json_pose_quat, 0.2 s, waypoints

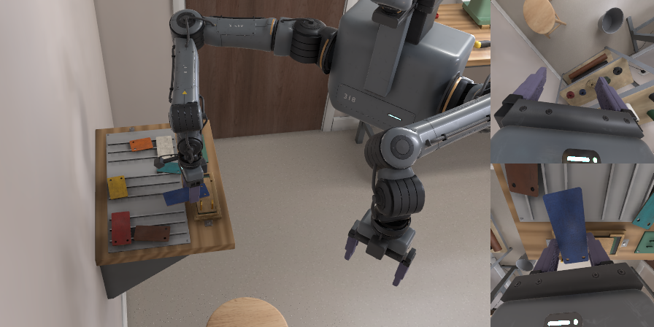R 413 -381 80, 0 0 -100, -57 -82 0, 53. L 584 219 412, 0 0 -100, 0 100 0, 94. Base. Camera 1282 328 1331, -60 -37 -71, -56 83 5
{"right": {"position": [0.413, -0.381, 0.080], "rotation": [0.000, -0.954, 0.300, -0.002], "gripper": 0.053}, "left": {"position": [0.584, 0.219, 0.412], "rotation": [0.001, 0.000, -1.000, 0.000], "gripper": 0.094}, "base": [0.000, 0.000, 0.000]}

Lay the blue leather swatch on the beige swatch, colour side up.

{"right": {"position": [0.405, -0.377, 0.079], "rotation": [0.000, -0.866, 0.500, -0.003], "gripper": 0.049}}
